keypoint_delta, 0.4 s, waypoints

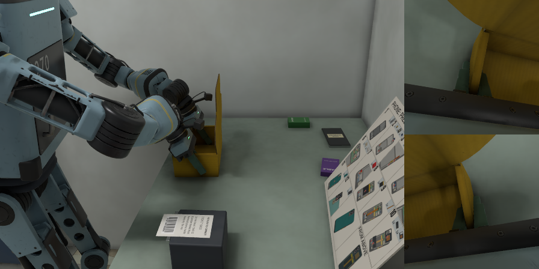R -35 549 978, 50 86 -5, -10 0 -99, 9. L -11 554 1197, 49 87 -5, -9 0 -100, 9. Base. Camera 577, -3 41 91, 100 6 0

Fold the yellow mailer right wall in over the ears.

R502526499500499496501499505 L499509501505499504504499495 B500500500
